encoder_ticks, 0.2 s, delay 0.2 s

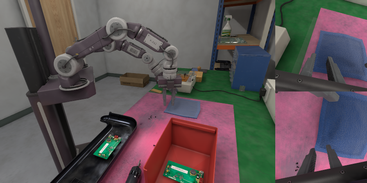R joints 19 54 70 0 56 -89, 515 -342 810, 0 0 -100, 94 -33 0, 29. L joints -35 73 45 16 21 -21, 615 -232 813, 48 -46 -75, -69 -72 0, 30. Torso joints 579. Camera 185 -958 1189, 24 88 -40, 96 -29 -6
2261,2666,2840,2049,2686,1031,29,1650,2879,2560,2228,2289,1805,30,579

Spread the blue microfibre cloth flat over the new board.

2262,2694,2834,2050,2665,1027,29,1653,2913,2528,2244,2295,1779,30,579
